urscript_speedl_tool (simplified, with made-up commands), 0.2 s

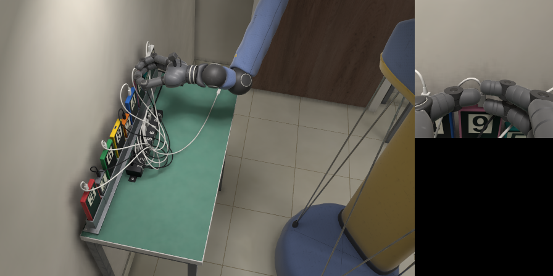R -195 904 965, -96 17 22, 23 1 97, 1, tips 0 -16 159, 15 4 160, -15 11 161. Base. Camera 1889, 3 79 61, 100 -4 0

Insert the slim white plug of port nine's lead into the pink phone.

speedl(in_tool([-0.016, 0.001, 0.001, 0.00, 0.00, 0.00]), a=5)
rq_move(255)
set_thumb([0.000, 0.006, -0.005])
set_index([0.000, 0.000, 0.000])
set_middle([0.000, -0.009, -0.004])
set_base([0.000, 0.000, 0.00])
